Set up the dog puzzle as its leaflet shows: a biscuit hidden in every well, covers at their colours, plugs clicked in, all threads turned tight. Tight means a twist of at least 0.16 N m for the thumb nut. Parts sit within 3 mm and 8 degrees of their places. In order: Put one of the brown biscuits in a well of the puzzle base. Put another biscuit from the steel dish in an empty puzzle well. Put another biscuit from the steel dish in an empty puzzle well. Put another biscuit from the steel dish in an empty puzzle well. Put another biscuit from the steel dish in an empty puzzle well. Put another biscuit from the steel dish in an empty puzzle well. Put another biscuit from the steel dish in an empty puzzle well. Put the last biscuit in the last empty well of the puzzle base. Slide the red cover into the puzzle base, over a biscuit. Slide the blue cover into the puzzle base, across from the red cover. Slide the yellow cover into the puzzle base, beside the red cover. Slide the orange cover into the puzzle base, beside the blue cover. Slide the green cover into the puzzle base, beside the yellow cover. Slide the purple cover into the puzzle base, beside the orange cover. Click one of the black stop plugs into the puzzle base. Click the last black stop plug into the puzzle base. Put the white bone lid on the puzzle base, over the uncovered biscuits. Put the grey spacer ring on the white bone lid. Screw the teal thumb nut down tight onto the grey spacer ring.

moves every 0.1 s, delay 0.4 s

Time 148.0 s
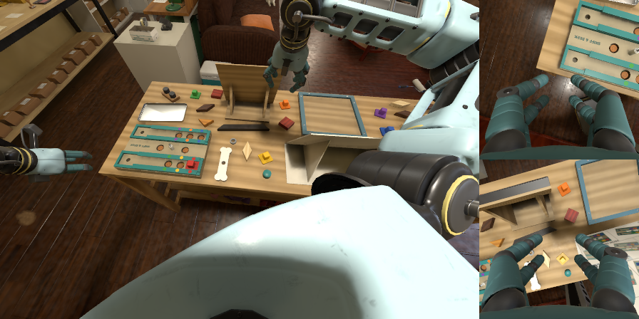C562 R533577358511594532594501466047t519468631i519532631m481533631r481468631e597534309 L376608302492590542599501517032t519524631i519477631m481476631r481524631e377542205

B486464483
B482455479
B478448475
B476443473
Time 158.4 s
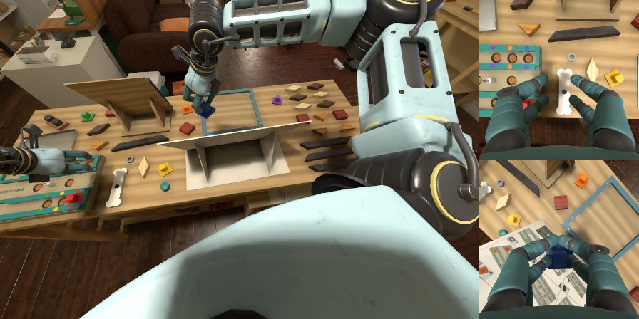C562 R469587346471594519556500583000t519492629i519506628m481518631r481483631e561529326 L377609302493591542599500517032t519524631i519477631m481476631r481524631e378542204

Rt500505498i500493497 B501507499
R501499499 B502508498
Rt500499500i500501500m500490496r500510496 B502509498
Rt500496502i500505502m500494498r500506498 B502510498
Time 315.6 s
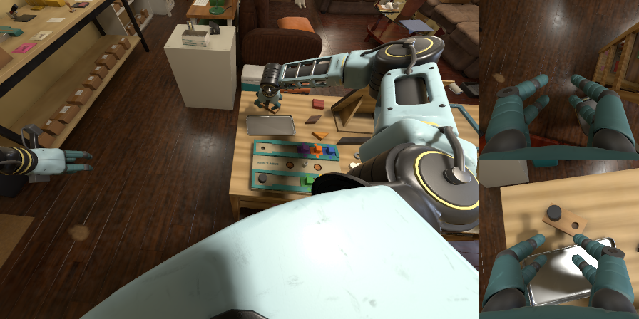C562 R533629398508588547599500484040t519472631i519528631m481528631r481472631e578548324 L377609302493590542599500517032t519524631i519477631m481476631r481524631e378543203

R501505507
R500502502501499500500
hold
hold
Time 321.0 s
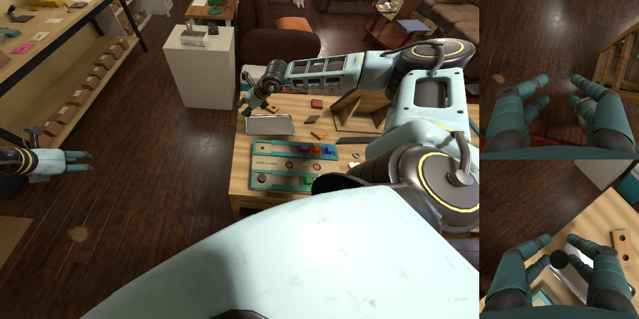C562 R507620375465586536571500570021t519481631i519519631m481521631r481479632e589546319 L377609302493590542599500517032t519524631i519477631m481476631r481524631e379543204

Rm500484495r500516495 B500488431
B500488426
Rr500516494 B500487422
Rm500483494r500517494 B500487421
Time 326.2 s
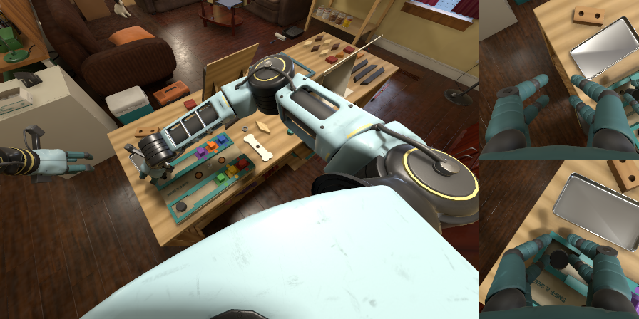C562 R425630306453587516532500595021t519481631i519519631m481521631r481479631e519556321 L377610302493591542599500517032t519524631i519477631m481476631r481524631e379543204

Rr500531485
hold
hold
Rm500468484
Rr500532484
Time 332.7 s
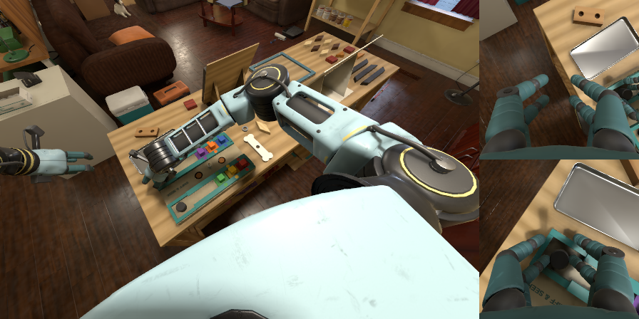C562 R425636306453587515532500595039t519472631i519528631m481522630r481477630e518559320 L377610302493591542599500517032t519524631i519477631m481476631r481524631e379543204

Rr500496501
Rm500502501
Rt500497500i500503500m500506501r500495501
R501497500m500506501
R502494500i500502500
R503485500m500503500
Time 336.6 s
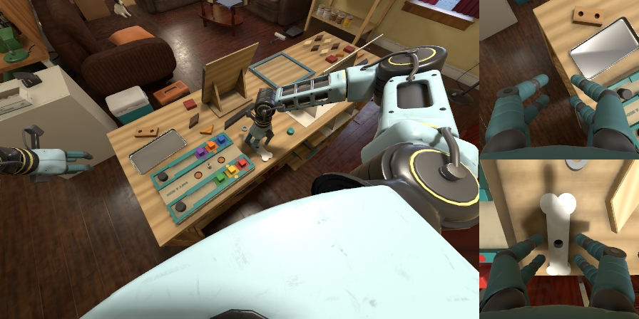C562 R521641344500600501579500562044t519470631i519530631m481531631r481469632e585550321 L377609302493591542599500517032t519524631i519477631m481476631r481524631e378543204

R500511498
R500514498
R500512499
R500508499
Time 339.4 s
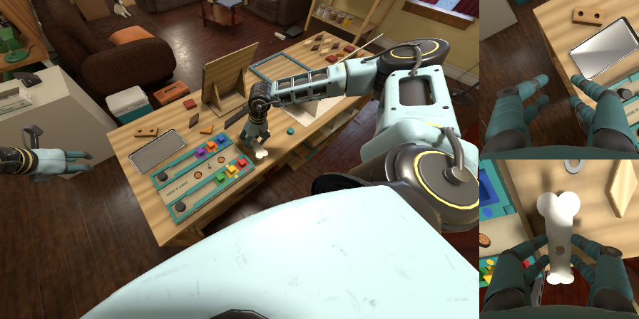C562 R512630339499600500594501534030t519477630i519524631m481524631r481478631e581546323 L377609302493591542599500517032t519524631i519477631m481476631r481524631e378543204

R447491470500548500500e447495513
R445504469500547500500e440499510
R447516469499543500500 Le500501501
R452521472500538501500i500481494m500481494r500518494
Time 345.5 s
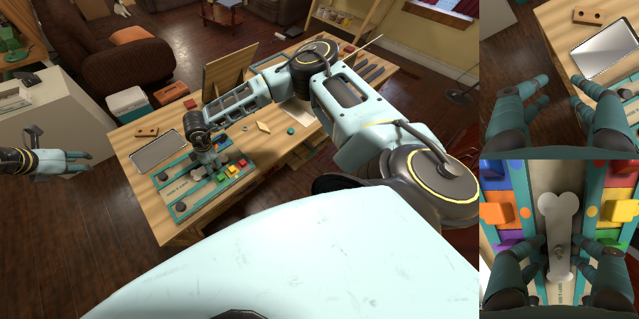C562 R471637316500600500561500421038t519473630i519527631m481527631r481473631e541551329 L377609302493591542599500517032t519524631i519477631m481476631r481524631e379543204

R508480556
R509492559500501499500
R507501550
R506505537
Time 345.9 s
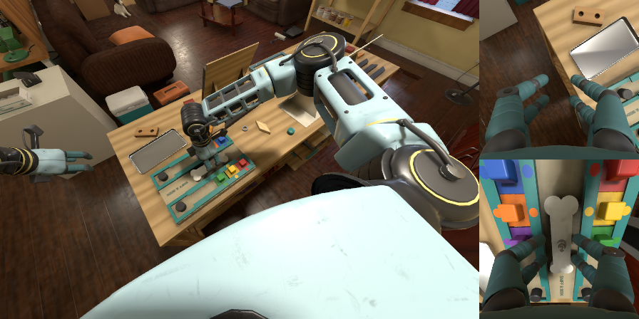C562 R472630321499600500561500421038t519473630i519527631m481527631r481473631e544547330 L377609302493590542599500517032t519524631i519477631m481476631r481524631e379543204

R504504521501500500500
hold
R502500503
hold
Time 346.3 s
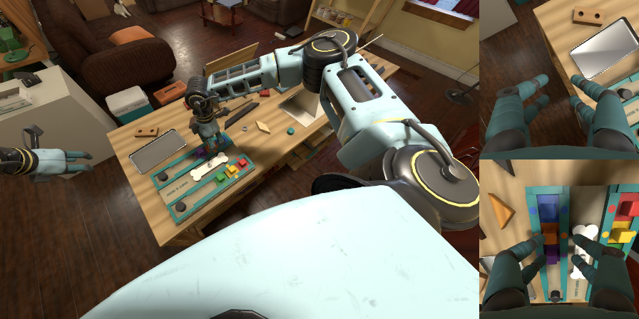C562 R474627339500600499561499421038t519473630i519527631m481527631r481473631e546548329 L377609302493591542599500517032t519524631i519477631m481476631r481524631e378543203

hold
hold
Rt500497501i500503501m500503501r500498501
Rt500488503i500512503m500512503r500488503
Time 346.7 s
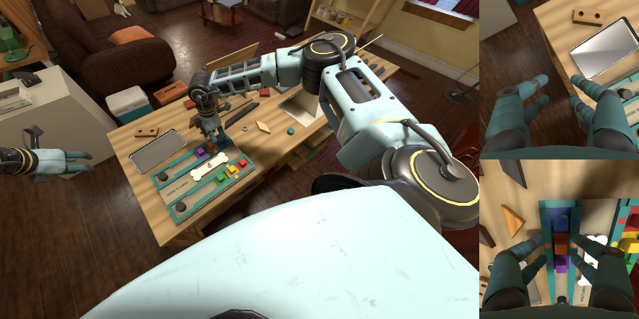C562 R474628343500600500561500421038t519473630i519527631m481527631r481473631e546548330 L377609302493590542599500517032t519524631i519477631m481476631r481524631e379543203

Rt500476503i500525503m500525503r500475503
Rt500469500i500530500m500530500r500469500
Rt500477498i500528497m500528497r500472497
Rt500485497
Ri500509498m500509498
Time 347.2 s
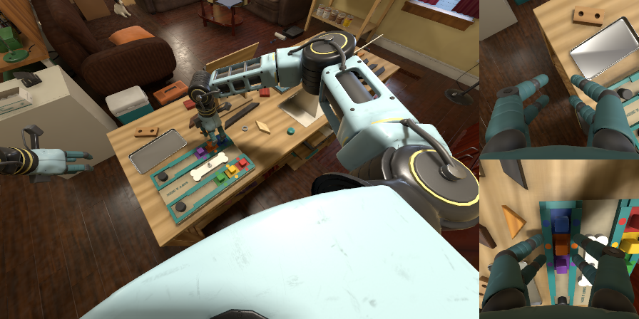C562 R474628343500600500561500421053t519465633i519534633m481534633r481466633e546548330 L377609302493591542599500517032t519524631i519477631m481476631r481524631e379543203

Rr500497499
hold
R502499500t500512500i500488500m500488500r500512500
R504497502500501500500
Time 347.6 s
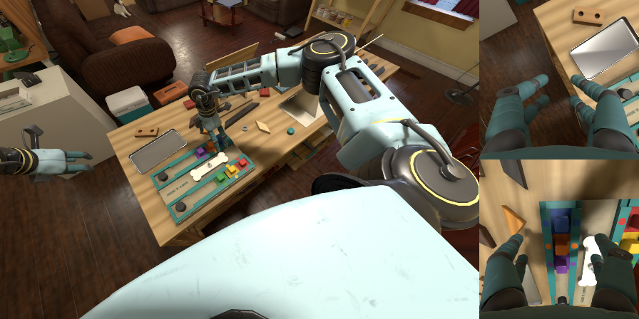C562 R474628343500600500561500421112t519436631i519564631m481564631r481436632e546548330 L377609302493591542599500517032t519524631i519477631m481476631r481524631e379543203

R507495504500502500500t500511500i500489500m500489500r500511500
R509493506500503500500t500511500i500489500m500489500r500510500
R512491508500505500500t500512496i500489499m500489499r500510500
R515490511500506500500t500511491i500489494m500489494r500510495
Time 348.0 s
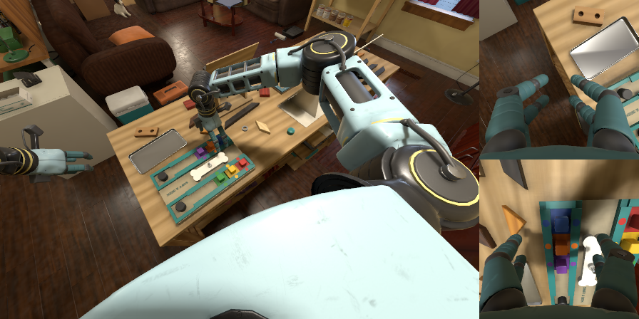C562 R475627343500600500561500420097t519444631i519557632m481557632r481443632e546548330 L377609302493590542599500517032t519524631i519477631m481476631r481524631e379543203

R518488514500508500500t500517482i500488487m500488487r500510489
R520487516500509500500t500514485i500484483m500484483r500516483
R522486518500511500500t500511488i500486485m500486485r500514484
R524486519500512500500t500508494i500490489m500490489r500511488
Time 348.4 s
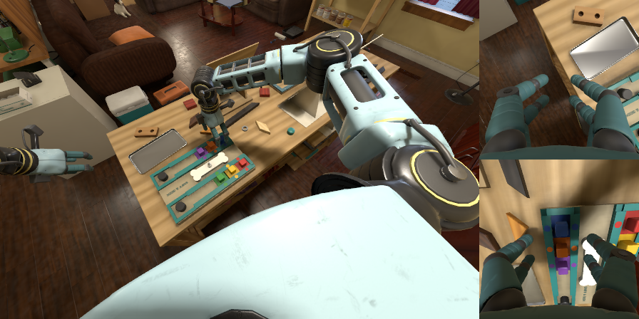C562 R478625346500600500556500417070t519458627i519545630m481545630r481455631e550547330 L377609302493590542599500517032t519524631i519477631m481476631r481524631e379543203

R525486519500514500500t500509497i500492493m500492493r500509492
R526487520500515500500t500506499i500492497m500492497r500508496
R526488521500515500500
R526490521500515500500t500505498i500495497m500495497r500505497
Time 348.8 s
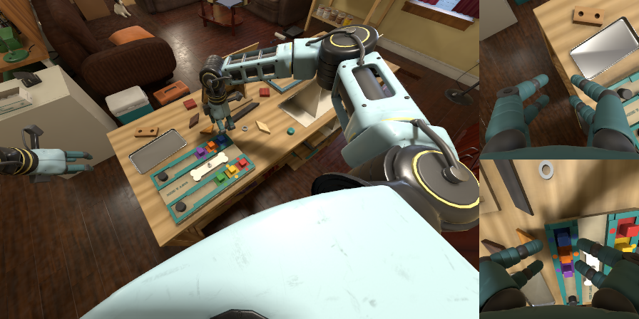C562 R484620352500600500546500411037t519475610i519528613m481528613r481471613e555545330 L377609302493590542599500517032t519524631i519477631m481476631r481524631e378543203

R526492521500516500500t500502500i500496500m500496500r500505500
R527496522501516500500t500504498i500494497m500494497r500506497
R526503521501516500500t500499501i500499501m500499501r500502501e509498498
R524512519500516499500i500500501m500500501e504501499
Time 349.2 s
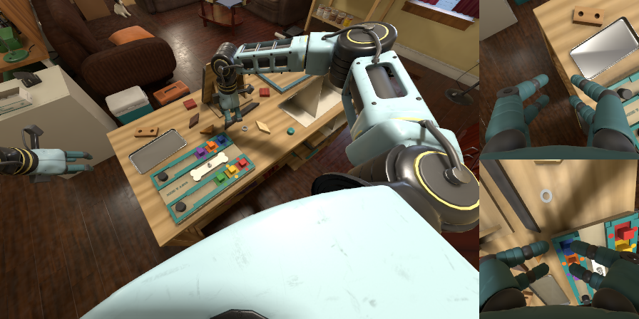C562 R493617359500600500530500405022t519482609i519520609m481520609r481479609e562544329 L377609302493590542599500517032t519524631i519477631m481476631r481524631e378543203

R520519516500516500500e502507500
R516525512500516500500
R512530508501515500500
R509532506501515500500
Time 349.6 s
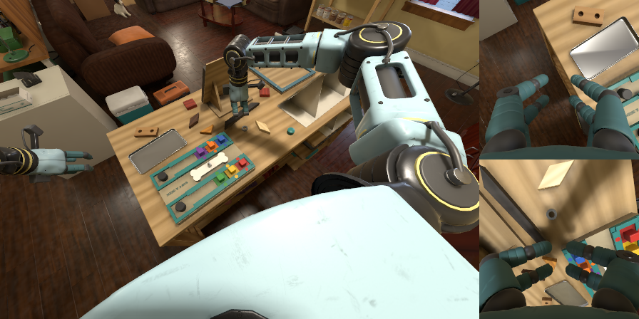C562 R501617366500600500512500401018t519483609i519517608m481517609r481483609e565543328 L377609302493591542599500517032t519524631i519477631m481476631r481524631e378543203

R506532503501514500500
R504531502500513500500
R503530501500512500500
R502527501500510500500
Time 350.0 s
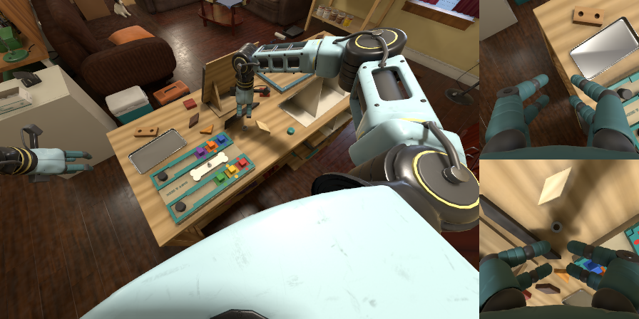C562 R505626370500600500494500400019t519482609i519517609m481517609r481482609e566547328 L377609302493591542599500517032t519524631i519477631m481476631r481524631e378543203

R502524500501508500500
R502521500501507500500
R502519499501506500500
R501516499500505500500
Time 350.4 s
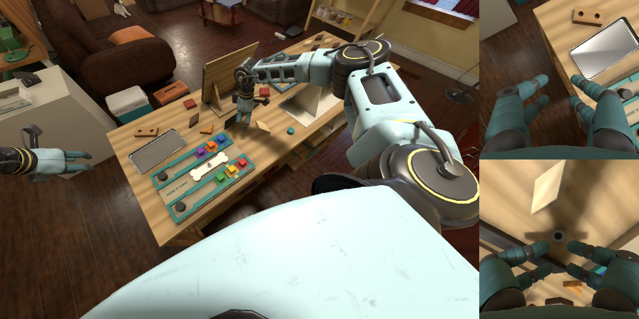C562 R506636371500600499480499402019t519482609i519517609m481517609r481482609e563552328 L377609302493591542599500517032t519524631i519477631m481476631r481524631e378543203

R501513499
R501509499500502501500
R501506499501502501500
hold
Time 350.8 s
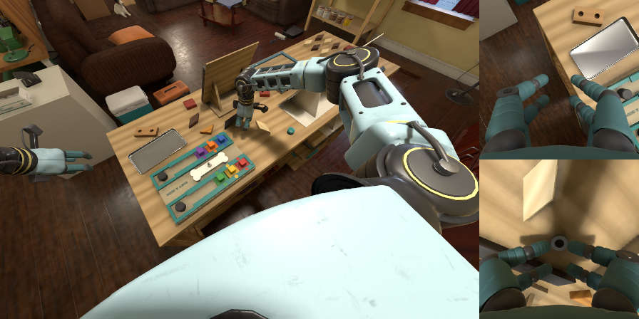C562 R507643371500600500472500404019t519482609i519517609m481517609r481482609e561555328 L377609302493591542599500517032t519524631i519477631m481476631r481524631e378543203

hold
R501500499500500500500
hold
hold
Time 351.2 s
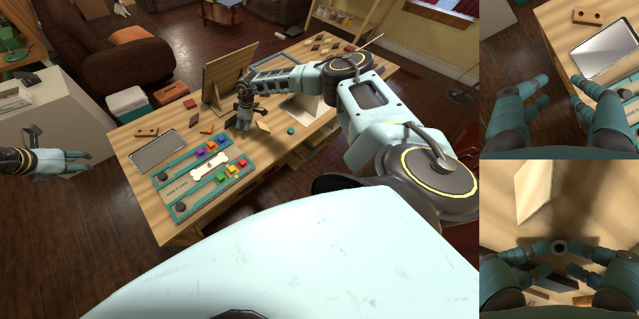C562 R507646371500600500470500405019t519482609i519517609m481517609r481482609e561557328 L377609302493591542599500517032t519524631i519477631m481476631r481524631e378543203

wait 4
R500499499
hold
R500499498
hold
hold
hold
R501506499
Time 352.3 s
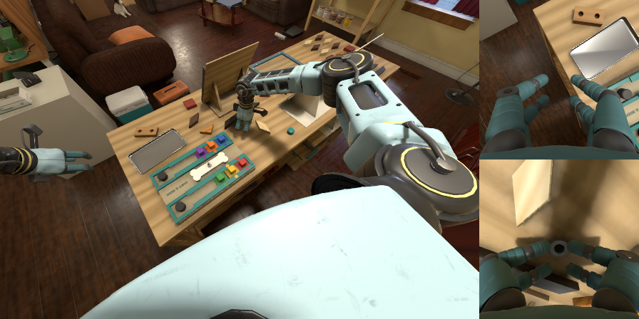C562 R506646371500600500470500405019t519482609i519517609m481517609r481482609e561557328 L377609302493591542599500517032t519524631i519477631m481476631r481524631e378543203

R502513499
R502517498
R501515498
R501509499
R501504499
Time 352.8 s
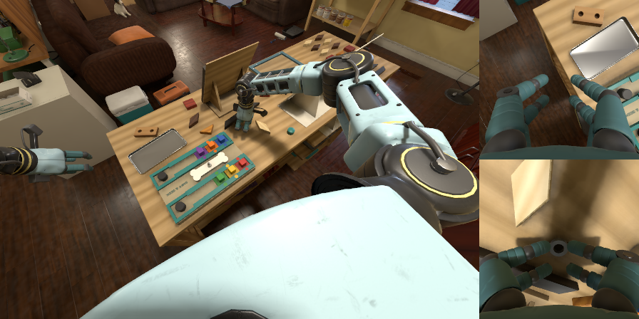C562 R506647371500600500470500405019t519482609i519517609m481517609r481482609e560558328 L377609302493591542599500517032t519524631i519477631m481476631r481524631e378543203

hold
hold
hold
hold
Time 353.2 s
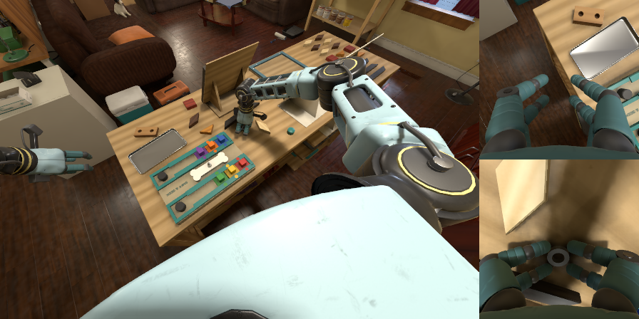C562 R507652371500600500470500405019t519482609i519517609m481517609r481482609e559560328 L377609302493591542599500517032t519524631i519477631m481476631r481524631e378543203

hold
Rt500505500i500495500m500495500r500505500
hold
Rt500505500i500495500m500495500r500505500
Rt500505500i500495500m500495500r500505500
R501501499t500505500i500495500m500495500r500505500
Rt500505500i500495500m500495500r500505500
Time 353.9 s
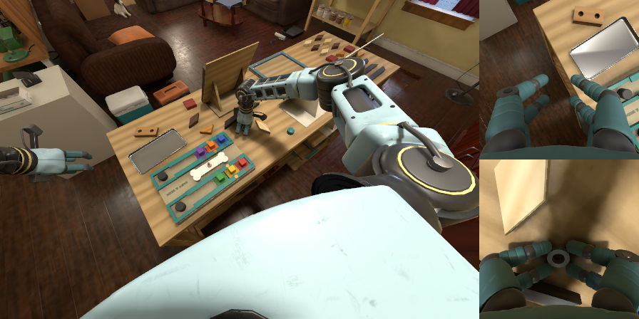C562 R507652371500600500470500405012t519486609i519514609m481514609r481486609e559560328 L377609302493591542599500517032t519524631i519477631m481476631r481524631e378543203

Rt500500499i500499499m500499499r500501499
Rt500501498i500497497m500497497r500503497
R501501500t500503497i500495495m500494495r500506495
hold
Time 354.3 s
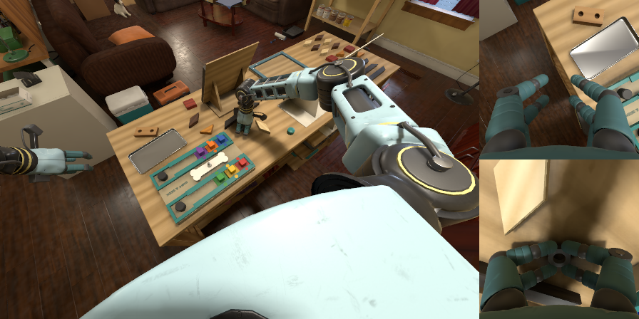C562 R507652371500600500470500405003t519491609i519510609m481510610r481490610e559560328 L377609302493590542599500517032t519524631i519477631m481476631r481524631e378543204

Rt500502498m500495497r500505497
Ri500496498
hold
hold
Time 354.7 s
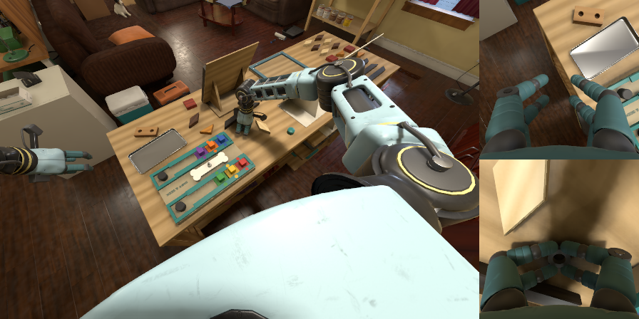C562 R507652371500600500470500405001t519491608i519509608m481509608r481491608e559560328 L377609302493591542599500517032t519524631i519477631m481476631r481524631e378543203

R501497499
R501493499
R500483498
R498473494
R489464481500501499500
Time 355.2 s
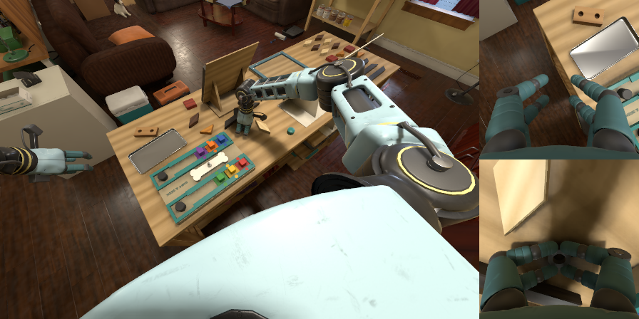C562 R507652371500600500470500405002t519491608i519509608m481509608r481491608e559560328 L377609302493591542599500517032t519524631i519477631m481476631r481524631e378543203

R478458465
R468459450499502499500
R461463440499503500500
R458471434499503500500
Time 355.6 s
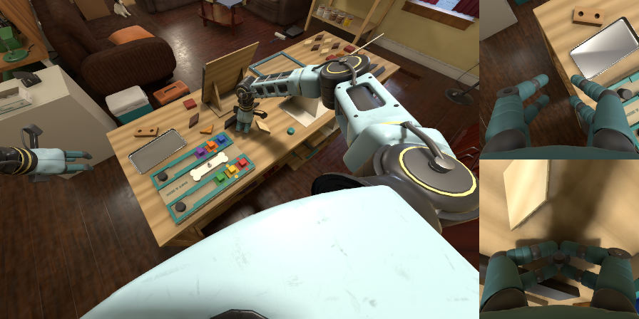C562 R506646370500600500470500405001t519491608i519509608m481509608r481491608e562556328 L377609302493591542599500517032t519524631i519477631m481476631r481524631e378543203

R456478431499503500500e477488504
R455487429499503500500
R455495429
R459503433499502500500
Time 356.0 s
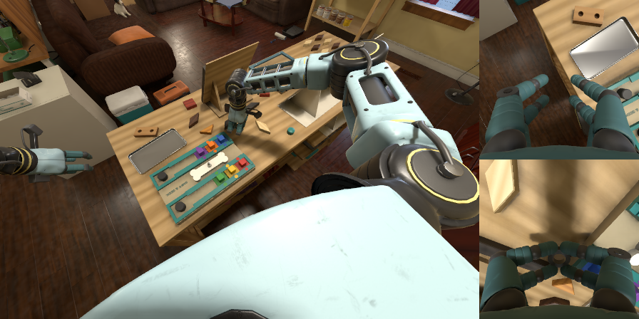C562 R495633354500600501467501405001t519491608i519509608m481509608r481491608e562549329 L377609302493591542599500517032t519524631i519477631m481476631r481524631e378543203

R464507441499502500500
R474511456
R483513470
R491510484
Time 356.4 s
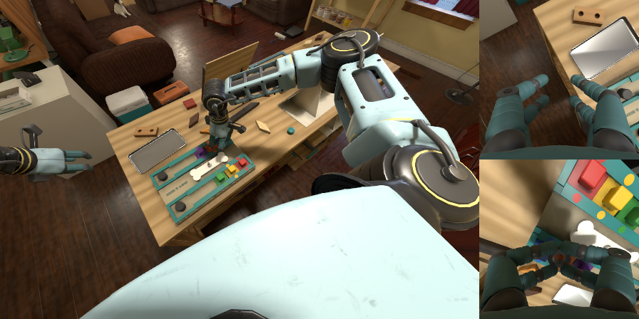C562 R481629331501600501464501407001t519491608i519509608m481509608r481491608e551548330 L377608302493591542599500517032t519524631i519477631m481476631r481524631e378543203

R497506492
hold
hold
hold
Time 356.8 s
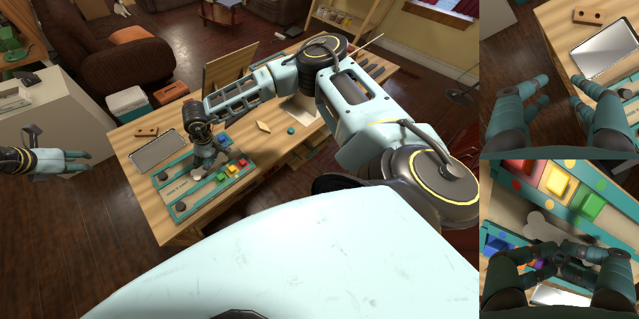C562 R472633317501600500463501407001t519491608i519509608m481509608r481491608e542550329 L377609302493591542599500517032t519524631i519477631m481476631r481524631e379543204

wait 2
R502501500
R502503499
R503505499500500501500
R502506499
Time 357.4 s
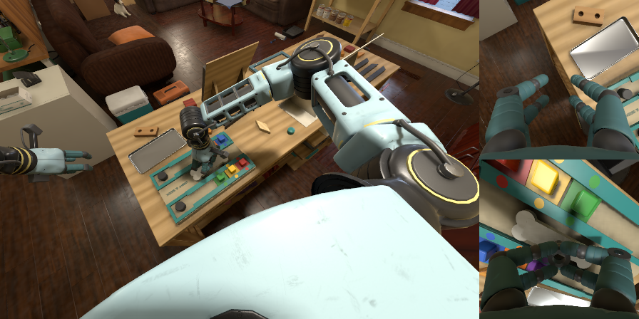C562 R471634316501600500463500407001t519491608i519509608m481509608r481491608e541551329 L377609302493590542599500517032t519524631i519477631m481476631r481524631e379543203

R502507499
R502507500
R502507500t500502499i500497498m500495496r500505496
R501506500
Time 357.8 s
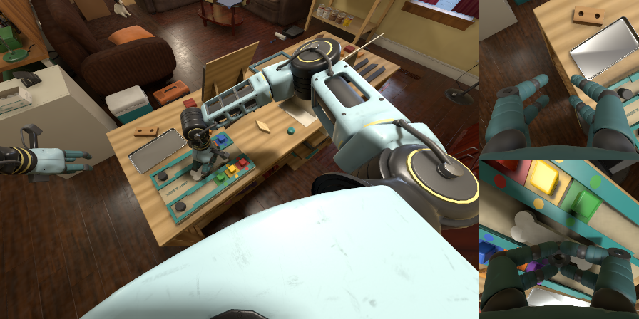C562 R471635316500600500463500407001t519491608i519509608m481509608r481491608e542552329 L377609302493591542599500517032t519524631i519477631m481476631r481524631e379543203

R501506499
R501506499
R502506499
R502505499
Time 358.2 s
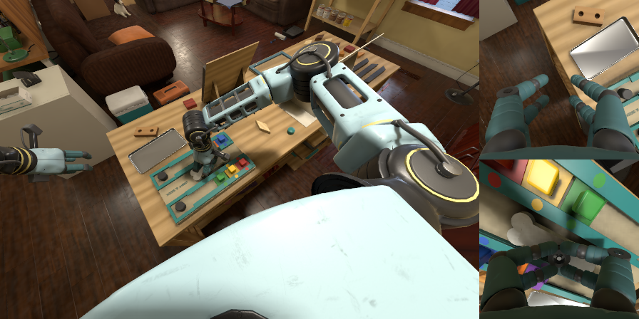C562 R471638316500600500463500407002t519491608i519509608m481509608r481491608e541553329 L377609302493591542599500517032t519524631i519477631m481476631r481524631e379543203

R501504499
Rt500501500i500498499m500497498r500504497
Rm500498498r500503498
R502500500
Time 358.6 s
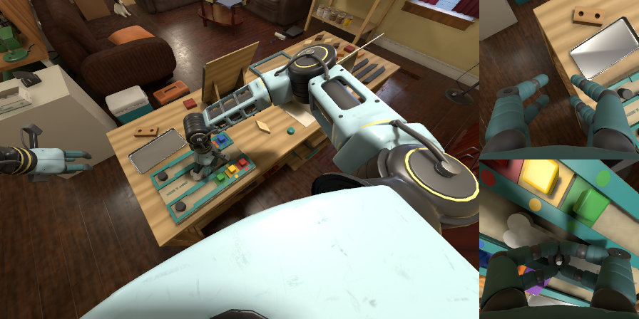C562 R471640316500600500463500407002t519491608i519509608m481509608r481491608e541554329 L377609302493590542599500517032t519524631i519477631m481476631r481524631e379543203

Ri500498499
hold
hold
hold
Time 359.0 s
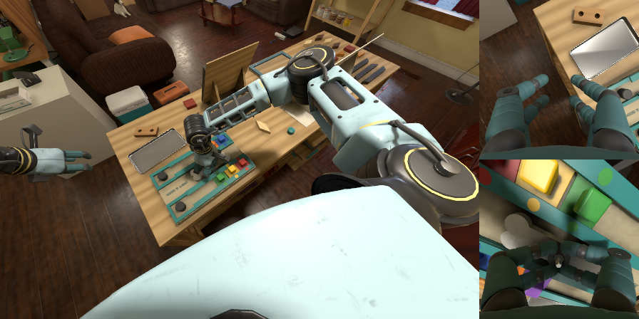C562 R471641316500600500463500407002t519491608i519509608m481509608r481491608e541554329 L377609302493591542599500517032t519524631i519477631m481476631r481524631e379543203

hold
R502500500
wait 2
Ri500499499m500498499r500502499
Rt500500499i500499500m500499500r500501500
Rt500498500i500502500m500502500r500498500
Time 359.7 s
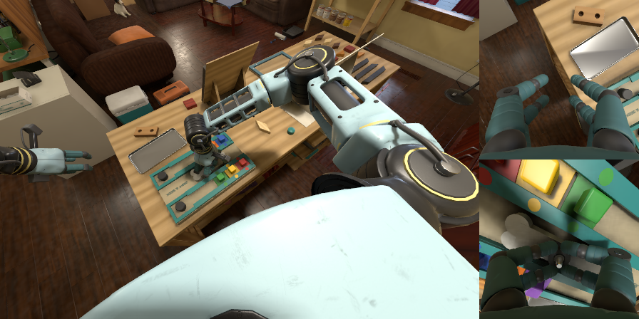C562 R472641316500600500463500407002t519491608i519509608m481510608r481491608e541554329 L377609302493591542599500517032t519524631i519477631m481476631r481524631e379543203

Rt500496500i500504500m500504500r500496500
Rt500491501i500508500m500508500r500492500
Rt500491500i500510500m500510500r500490500
Rt500494500i500507500r500493500
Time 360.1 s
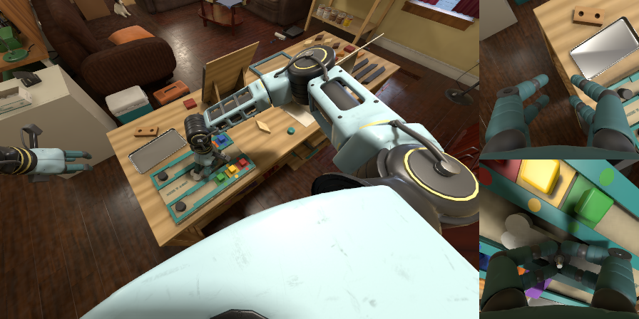C562 R472641316500600500463500407004t519490608i519510609m481511609r481490608e541554329 L377609302493590542599500517032t519524631i519477631m481476631r481524631e379543203

Ri500503500m500503500
hold
hold
R501497499
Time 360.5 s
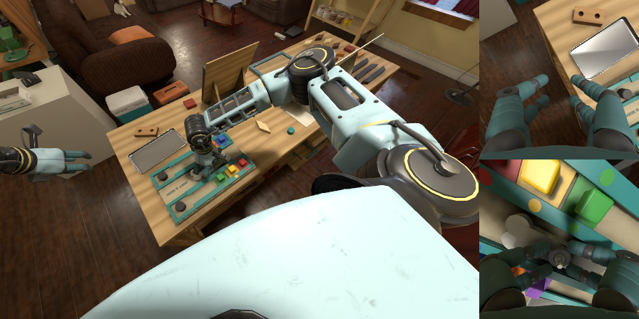C562 R472641316500600500463500407022t519481609i519519609m481520608r481481608e541554329 L377608302493590542599500517032t519524631i519477631m481476631r481524631e379543203

R502493499
R502483500
R505475502
R521471511e522482503
R540472521e542480503
R558479531e559484500
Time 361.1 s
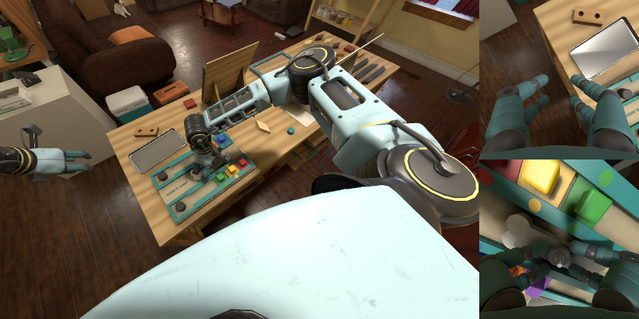C562 R472639316500600500463500407024t519480609i519520609m481520608r481480608e541553329 L377609302493591542599500517032t519524631i519477631m481476631r481524631e379543203

R568488536e567489494 Le500500501
R573493539
R574496539
R574497539
